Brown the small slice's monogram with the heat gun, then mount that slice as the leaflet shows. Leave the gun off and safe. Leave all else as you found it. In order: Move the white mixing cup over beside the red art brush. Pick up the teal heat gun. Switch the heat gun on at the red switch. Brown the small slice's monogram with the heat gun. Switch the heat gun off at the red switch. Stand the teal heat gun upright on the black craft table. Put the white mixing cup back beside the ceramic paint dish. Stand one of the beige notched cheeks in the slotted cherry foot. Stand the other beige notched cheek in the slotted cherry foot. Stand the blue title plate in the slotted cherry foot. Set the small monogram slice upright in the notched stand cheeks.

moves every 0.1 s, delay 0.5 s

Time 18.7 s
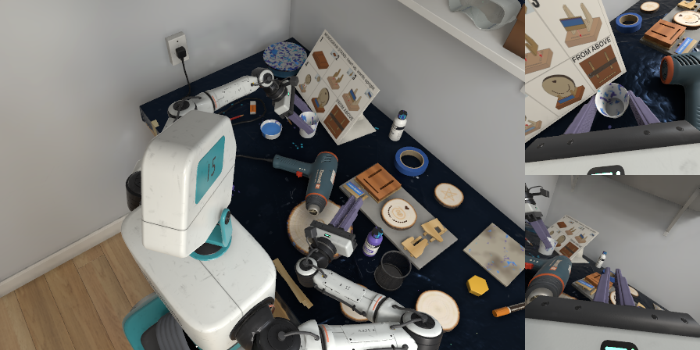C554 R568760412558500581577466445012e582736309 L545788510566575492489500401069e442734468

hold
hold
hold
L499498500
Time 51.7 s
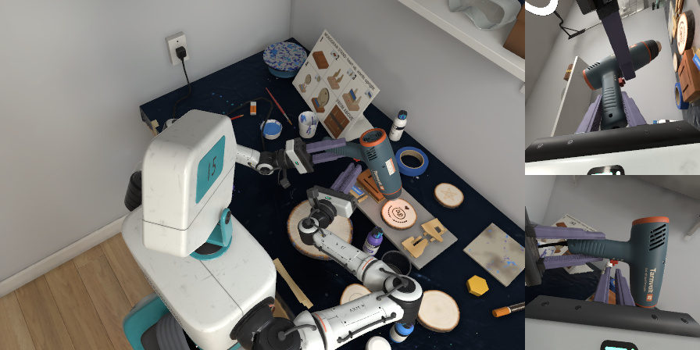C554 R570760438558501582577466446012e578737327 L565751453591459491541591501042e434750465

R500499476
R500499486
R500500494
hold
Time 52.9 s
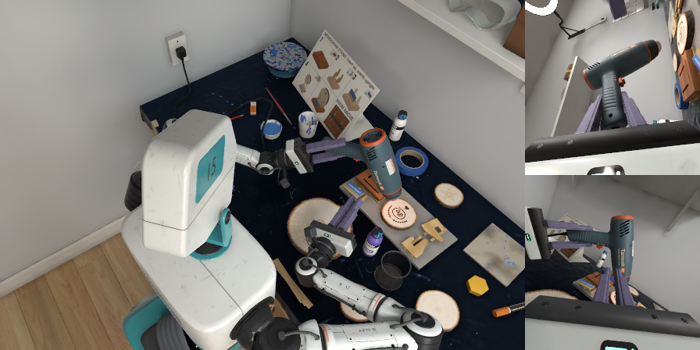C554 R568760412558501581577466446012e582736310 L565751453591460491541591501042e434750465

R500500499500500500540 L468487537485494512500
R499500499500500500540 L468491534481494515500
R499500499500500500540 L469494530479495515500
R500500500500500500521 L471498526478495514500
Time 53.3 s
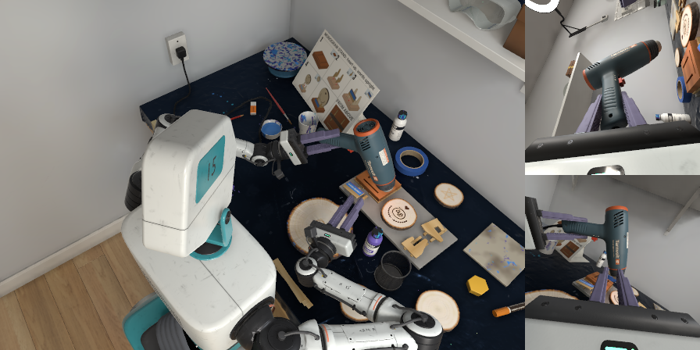C554 R568760412558501582577466446042e582736310 L558745462592462493538592499042e423743468

L474499522478496513500
L477501516477497513500
L479503513476498513500
L482505509476499512500
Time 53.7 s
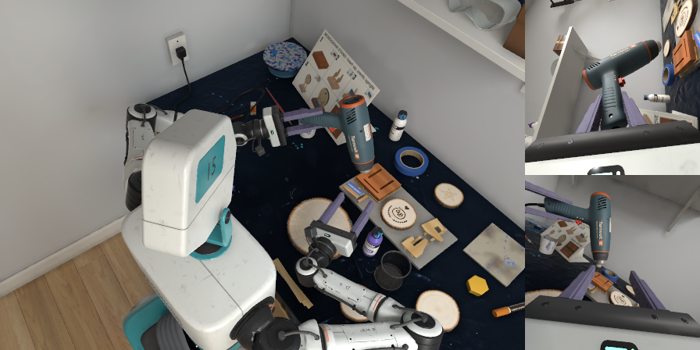C554 R568760412558501582577466446101e582736309 L544741478599484507517597480042e403732466

L486506503476500511500
L489506498476500512500
L492507494476501512500
L497508490476503511500
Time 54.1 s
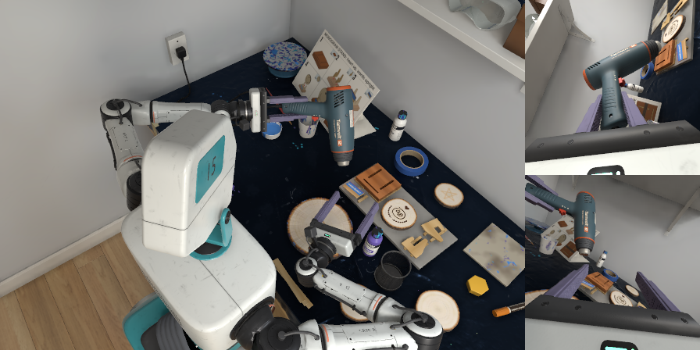C554 R568760412558501582577466446112e582736309 L533743487598513513495586449042e393726462

L500509486476504511500
L503509482476506512500
L506508480476506511500
L505507484476503507500
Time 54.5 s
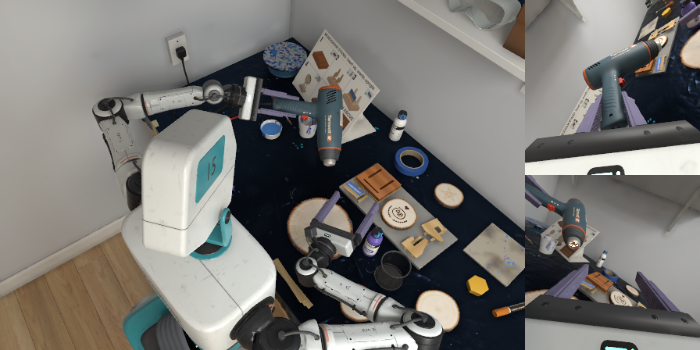C554 R568760412558501582577466446112e582736309 L527746488592538503478559422042e394724463

R499499502 L502505491477500504500
R496495510500497502500 L499503496478498502500
R493490521500494504500 L498502497479497501500
R489484532499490507500 L498501498477495500500
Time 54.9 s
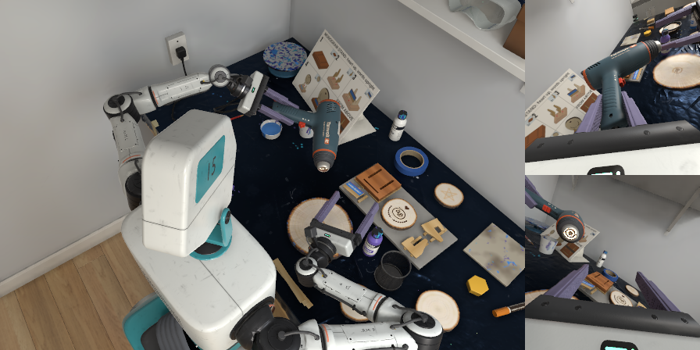C554 R568760412558501582577466446112e582736309 L527751481582553478462522410042e405725467

R486481539499488508500e501476512 L497501499475495500500
R485480541499487509500e500477512 L497501500473494500500
R484480542498486509500e499479511 L497501500472494500500
R484479542499486510500e499479512 L497501501471494500500
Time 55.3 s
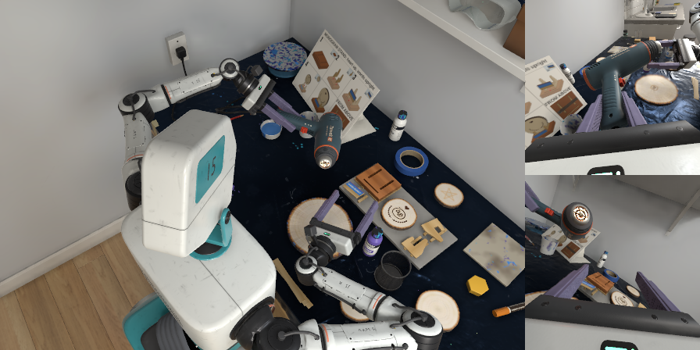C554 R567759415556502583579467448112e582734311 L527753477577549460461487409042e409727468

R484479541499486510500e497480513 L497500501471494500500
R484479541499486509500 L497500502472494501500
R485479540499487509500 L497500502473494500500
R486482536499488508500 L497500502473495500500
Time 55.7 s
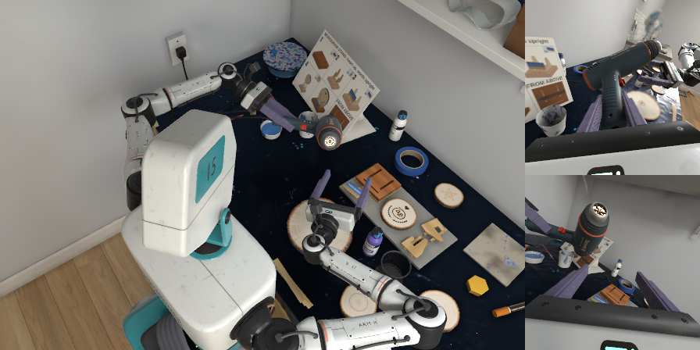C554 R561751432539509591590477463112e582725316 L526755477581533451469452418042e409731468

R488483530499490507500 L497500503474495500500
R492488521499493505500 L498499502479496499500
R495493513499495503500 L498499501486497499500
R498497506 L499498500493499499500
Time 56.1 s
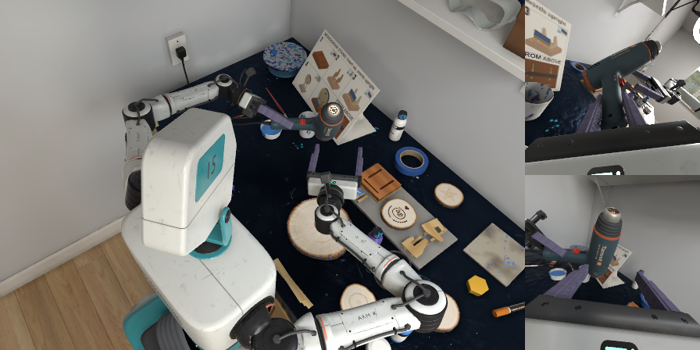C554 R555743448521514597597489481112e581719321 L525755477584516449477424439042e409734467

hold
hold
hold
hold
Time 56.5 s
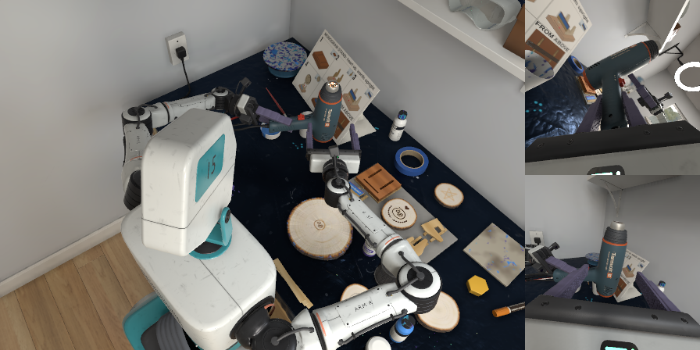C554 R550736462504517598600500496112e578712329 L524756479589497454483406472042e406738466

R500502512
R499504526
R499506533
R499506533
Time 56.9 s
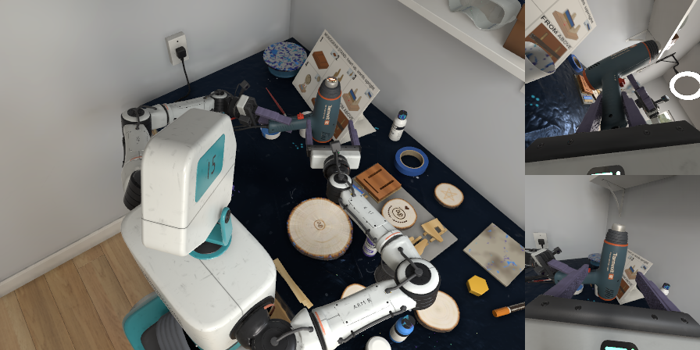C554 R550736463503518598600500497112e578712329 L524756479589496455484404476042e406738466

R500505529
R500504525
R500503520
R500502516
